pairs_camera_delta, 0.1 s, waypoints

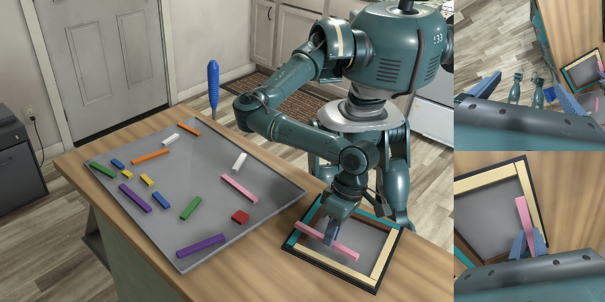R 234 195 888, -16 87 47, -61 29 -74, 16. L 642 -58 789, 0 81 59, -99 9 -12, 110. Base. Camera 1602, 0 -81 -59

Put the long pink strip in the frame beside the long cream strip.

R: position x=+23 y=+18 z=-12 rotation rx=+0.0 ry=-4.4 rz=-2.0 grip=-6 | L: position x=+0 y=+0 z=+0 | base forward=+0 left=+0 turn_left=+0.0
